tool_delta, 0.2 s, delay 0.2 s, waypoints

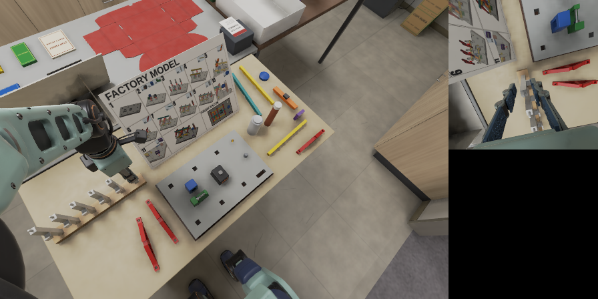R -219 620 183, 0 100 -1, 65 0 -76, 38. Base. Camera 741, 10 92 39, 99 -10 0

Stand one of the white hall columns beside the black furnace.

R500500504500500500462 B500500500
